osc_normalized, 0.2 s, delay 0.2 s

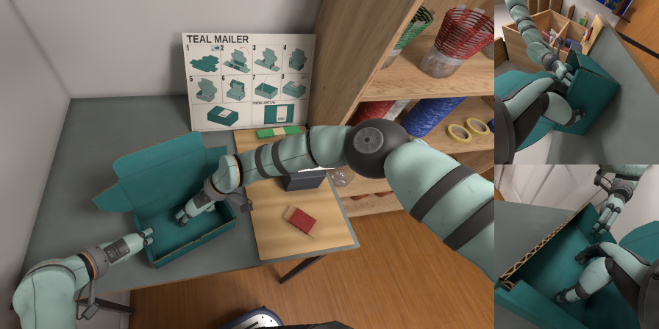R 488 25 14, 10 1 -99, -4 100 1, 68, tips 13 -2 104, 17 80 105, 4 79 105. L 470 164 40, 39 -26 -88, -10 94 -32, 3, tips 11 -32 102, 20 -47 105, 3 -50 105. Base. Camera 230 78 654, 47 -32 -82, -43 -90 11

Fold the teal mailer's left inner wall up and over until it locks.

[-0.009, -0.002, 0.006, 0.000, 0.000, 0.000, -0.30, 0.000, 0.000, 0.000, 0.000, 0.000, 0.000, 0.000, 0.000, 0.000, -0.008, -0.002, -0.103, 0.117, 0.005, 0.002, 1.00, -0.003, 0.050, 0.030, 0.001, -0.041, 0.020, 0.001, -0.028, 0.008, 0.000, 0.000, 0.000]
